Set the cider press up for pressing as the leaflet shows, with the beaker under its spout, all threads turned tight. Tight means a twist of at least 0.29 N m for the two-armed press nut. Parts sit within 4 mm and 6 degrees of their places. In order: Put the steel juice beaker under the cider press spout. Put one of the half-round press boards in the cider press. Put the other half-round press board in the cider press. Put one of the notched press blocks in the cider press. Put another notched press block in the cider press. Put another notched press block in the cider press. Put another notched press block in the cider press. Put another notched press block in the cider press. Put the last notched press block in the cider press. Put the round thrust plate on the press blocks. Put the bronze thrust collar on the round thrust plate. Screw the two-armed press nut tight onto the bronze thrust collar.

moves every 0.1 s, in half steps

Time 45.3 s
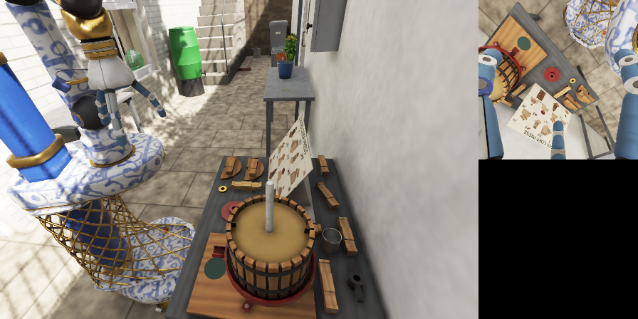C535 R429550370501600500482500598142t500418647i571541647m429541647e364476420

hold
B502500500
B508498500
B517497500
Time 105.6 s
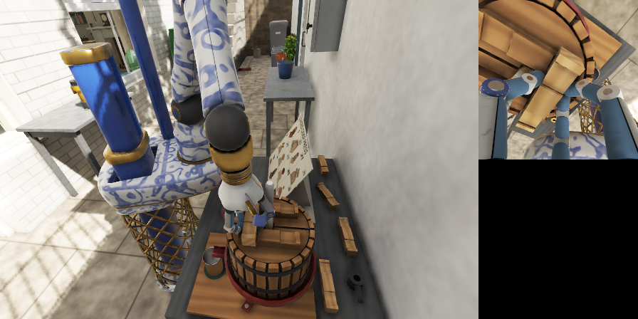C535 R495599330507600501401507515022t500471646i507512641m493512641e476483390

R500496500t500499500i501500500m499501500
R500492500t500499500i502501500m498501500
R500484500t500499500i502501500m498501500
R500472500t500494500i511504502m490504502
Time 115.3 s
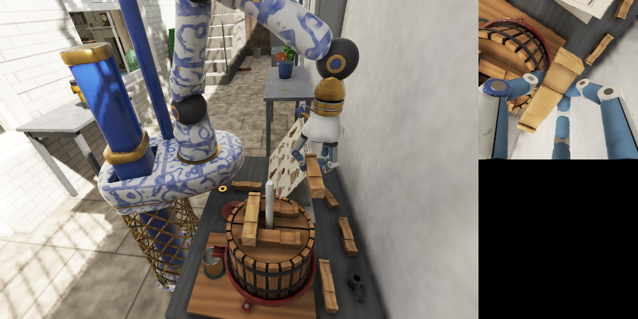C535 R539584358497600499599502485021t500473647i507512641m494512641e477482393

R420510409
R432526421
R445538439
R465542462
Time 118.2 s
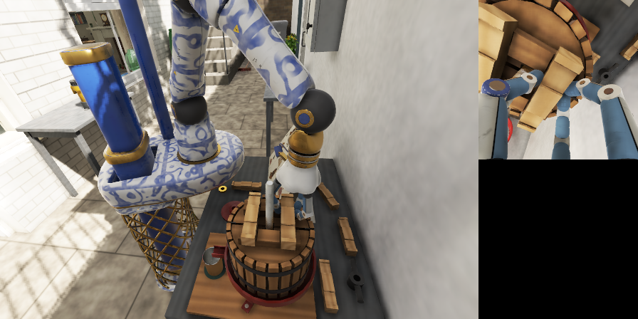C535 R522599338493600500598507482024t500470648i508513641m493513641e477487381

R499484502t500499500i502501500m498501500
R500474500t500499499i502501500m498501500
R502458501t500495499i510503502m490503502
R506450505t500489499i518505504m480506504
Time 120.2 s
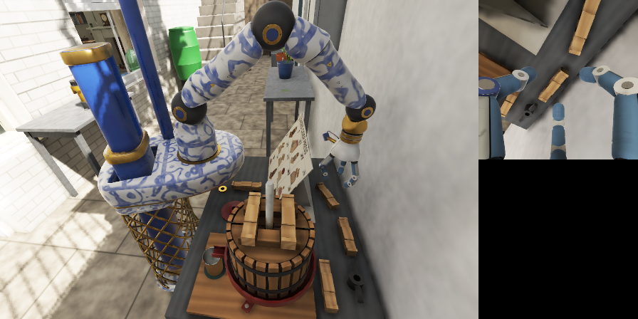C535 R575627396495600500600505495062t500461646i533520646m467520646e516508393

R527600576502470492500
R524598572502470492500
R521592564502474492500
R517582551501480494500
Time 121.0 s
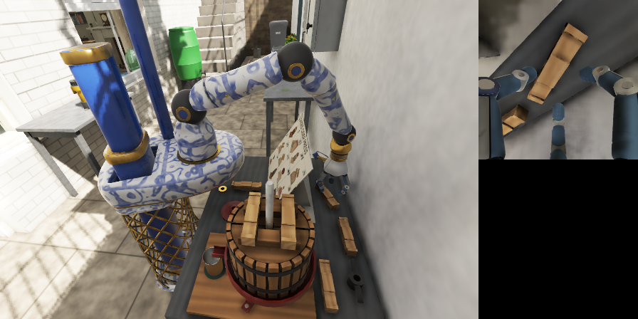C535 R581657414501600500598499518062t500461646i533520646m467520646e531530403

hold
R500498500
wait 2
R502514501
R501528503499500502500
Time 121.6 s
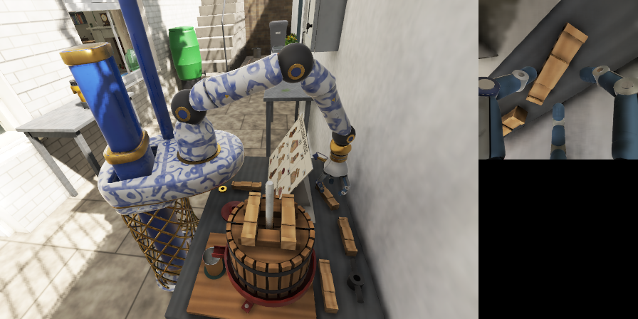C535 R582659415501600500598499518062t500461646i533520646m467520646e531530403

R501534503
R501532503
R500530500
R500526500
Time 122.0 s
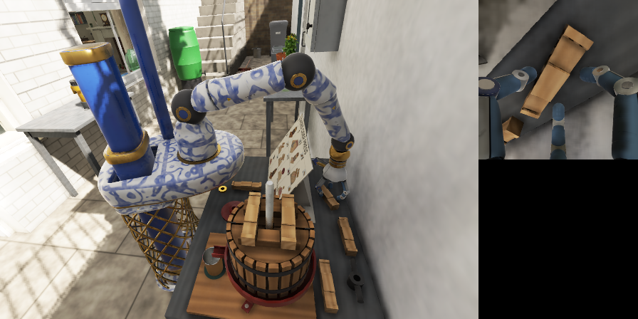C535 R582665415500600500598500518062t500461646i533520646m467520646e534536404

R500516500
R500506500
hold
Rt500502500i498499500m502498500
Rt500508500i494496500m507496500
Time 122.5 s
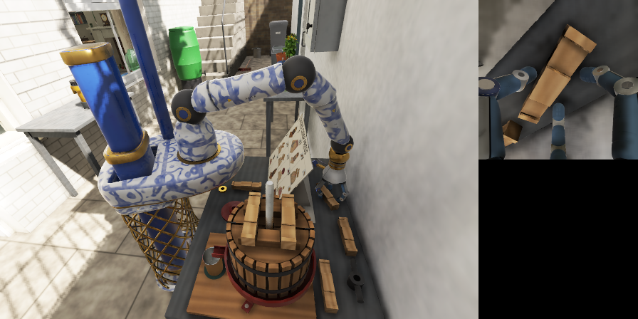C535 R582667415500600500598500518061t500461646i533520646m467520646e534538404

Rt500511500i490494500m510494500
Rt500511500i491494500m510494500
Rt500497500i490494500m510494500
Rt500497500
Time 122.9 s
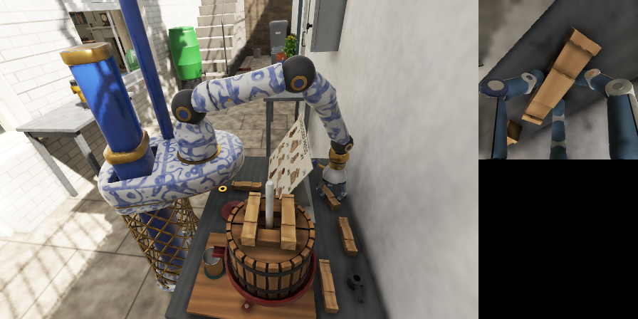C535 R582667415500600500598500518041t500470647i524514646m477514647e534538404

Rt500510497i491495496m509494496
Rt500523493i482489490m518489489
Rt500529489i476486484m525485483
Rt500525489i480485486m521485485
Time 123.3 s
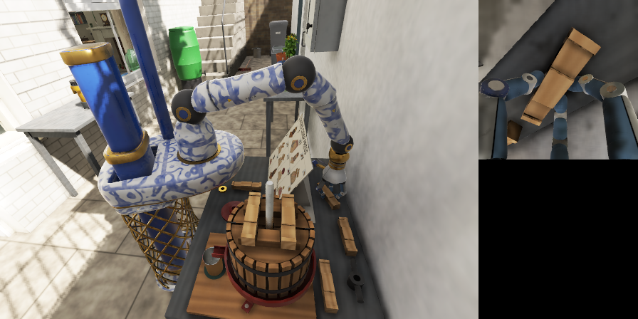C535 R582667415500600500598500518025t500472646i511512642m489512642e534538404

Rt500526488i484485488m516485488
Ri491485492m509485491
Rm509485492
R500494500
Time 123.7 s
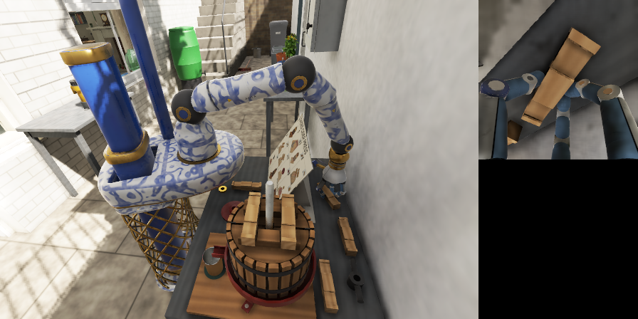C535 R582667415500600500598500518021t500472646i507512640m494512640e534538404

R499476497i492484492m508484492e494482490
R497452492500502500500e487464487
R495424479500514500500e476440481
R490404466500526500500
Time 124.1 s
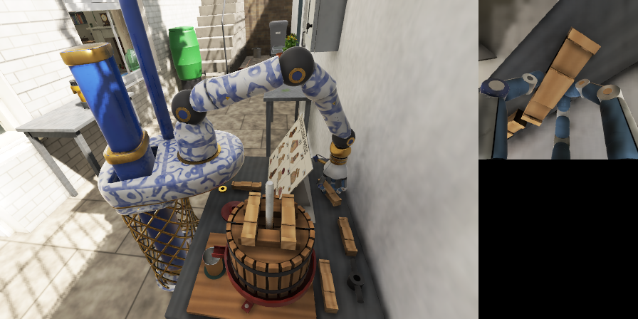C535 R581658413500600500599500514021t500472646i507512641m494512641e531530402

R486394453500536500500i492483492m507483492
R481394439502542501500
R478396433502546501500
R471400428502548501500
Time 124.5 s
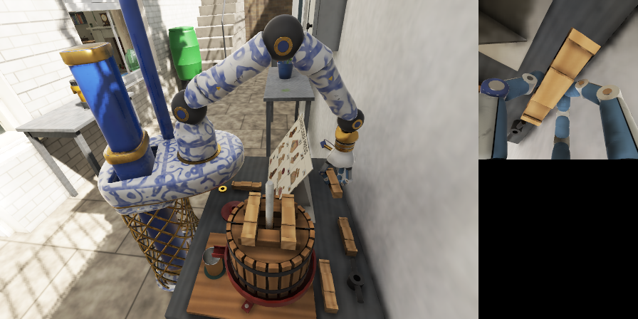C535 R578635401501600501599499485021t500472646i506512641m494512641e521513396

R465402427502552501500i490486491m511485491
R461404427502554501500
R455406428501556503500
R450410430503558504500
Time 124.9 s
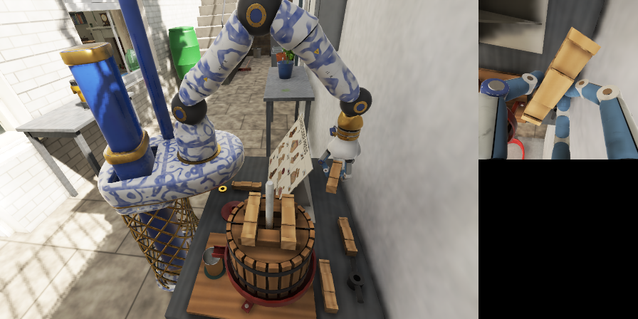C535 R570615386501600501586500448021t500472646i506512641m494512641e507498393

R444412434503560504500
R435414434501560503500
R428416439501560503500
R421422443502560501500
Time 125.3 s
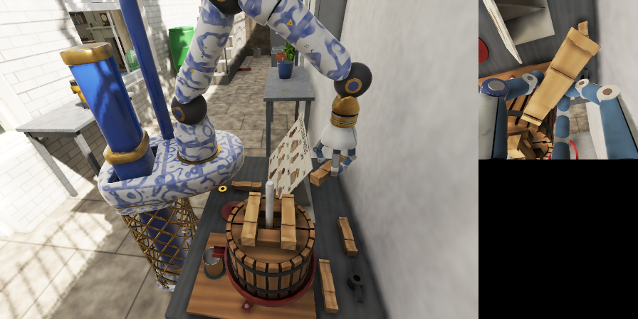C535 R556596372501600503555501417021t500472646i506512641m494512641e492488395

R413430445504556502500
R404438445503554504500
R398448444503552504500
R396462444503548504500
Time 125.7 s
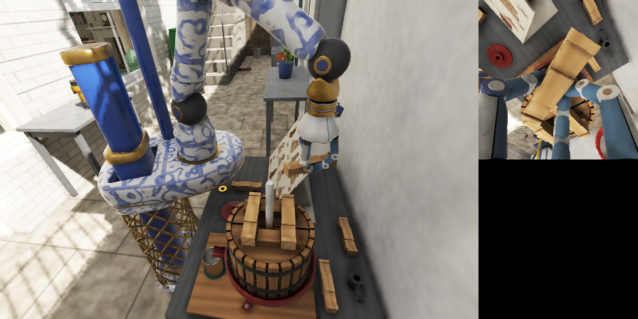C535 R536583360502600504518504402021t500472646i506512641m494512641e476480399

R396480439503544504500
R400498436500542504500
R413518441500534504500
R433532451501524503500
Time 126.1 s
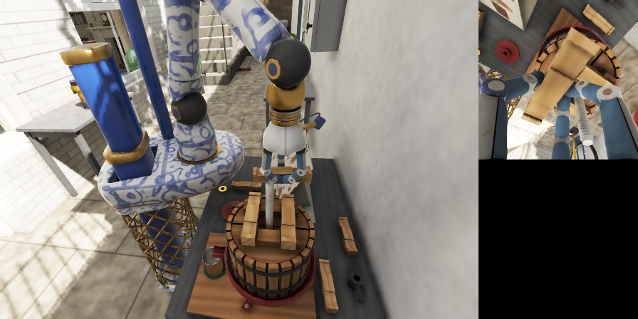C535 R516582348502600505488505401021t500472646i506512641m494512641e469478400

R459540466
R480538481
R493522492
R498508499
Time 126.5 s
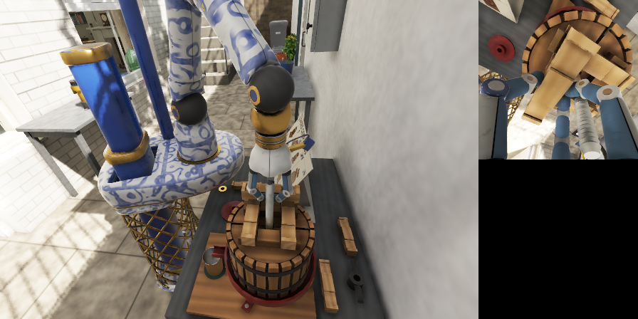C535 R510589342501600505483505402021t500472646i506512641m494512641e471480396

hold
hold
R503502499499502502500
R503506499501502503500
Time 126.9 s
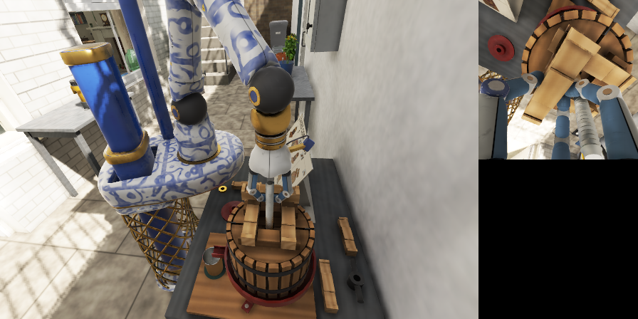C535 R510589343501600505483505402021t500472646i506512641m494512641e471480395

R503512499e502504487
R500516500
R500516500
R502512501
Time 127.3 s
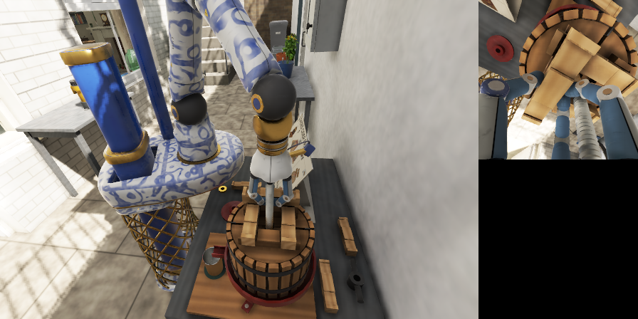C535 R510592342500600505483505402021t500472646i506512641m494512641e472481393

R500508500
R498506499
hold
hold
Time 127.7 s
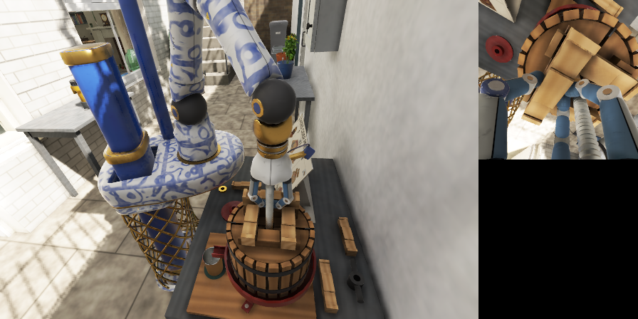C535 R510594342500600505483505402021t500472646i506512641m494512641e473481392

Rt500520492i491491493m510490493
R500498500t500507498i497496498m503496498
R500496500t500499500i501500500m499500500
R500492500t500498500i501500500m499500500
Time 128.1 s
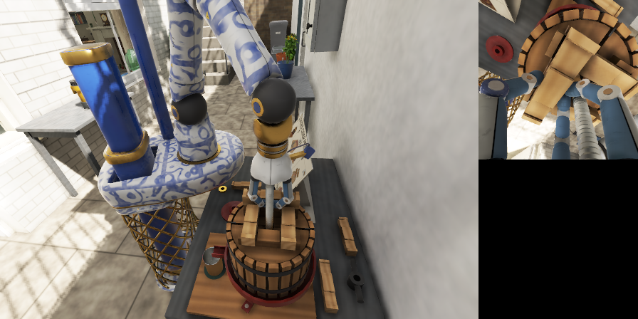C535 R510593342500600505483505402023t500470647i507513641m493513641e472481393

R500484500t500498500i502501500m498501500
R500474500t500499499i502501500m498501500
R503460504t500495499i508503501m491503501
R507450508t500490500i518505504m481506504
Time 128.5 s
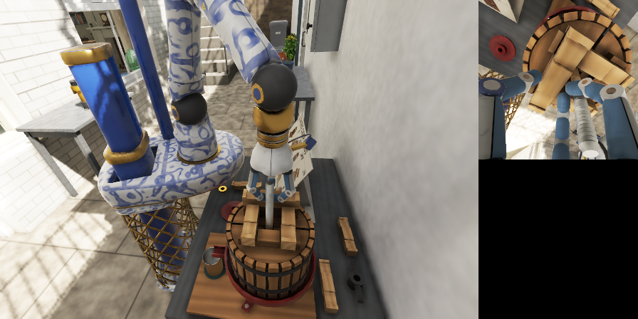C535 R511587343500600505483505402031t500467646i512515642m489515642e470480395

R522448518500494500500t500493500i519505504m480505504
R542456532500488500500t500500501i513502504m487502504
R563472543499478497500t500498500i511503502m489502502
R580492549498468495500t500499500i507502501
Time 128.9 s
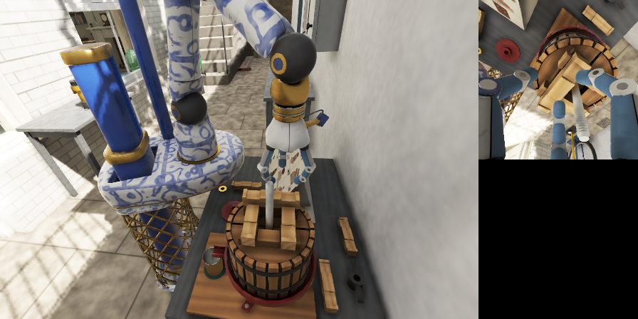C535 R521579350501600504495505400055t500462647i529518646m471518646e469478400

R594520545497458492500t500498500
R600546541496452491500i503501500m497501500
R598568536496446491500
R594582531494440490500
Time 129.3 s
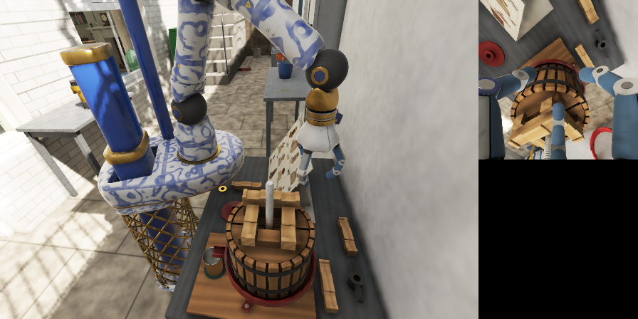C535 R542590359505600502531501405062t500461647i533520646m467520646e479482396

R588594526494438490500
R584600524492436489500
R577604521490436488500e569552456
R574606522490436488500
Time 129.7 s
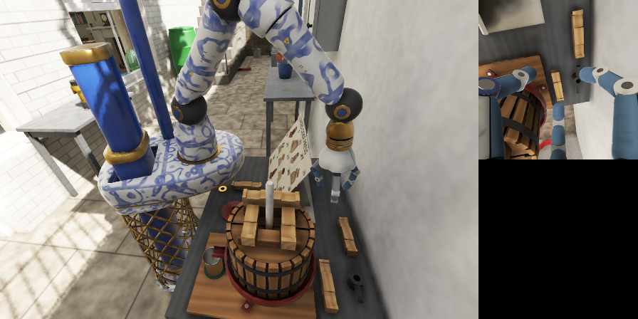C535 R559611364511599500571492430062t500461647i533520646m467520646e495492388

R569608523489438490500
R566612524489442490500
R562614524488446492500
R555614523488452492500
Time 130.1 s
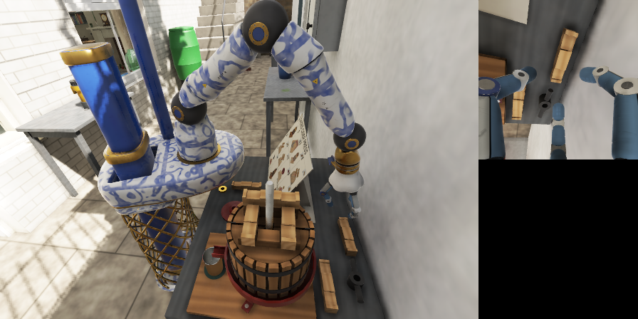C535 R573635369516599498592484465062t500461647i533520646m467520646e511507383

R547606521490460493500
R537594516494468495500
R524574510496482496500
R513554506
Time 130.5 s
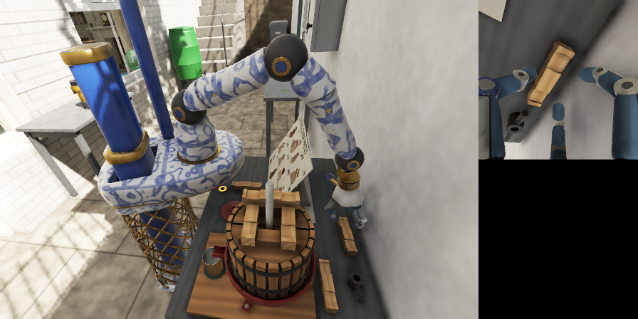C535 R581653373519598497597480484062t500461647i533520646m467520646e522523383

R504528502
hold
R498500499500500500500
hold
hold
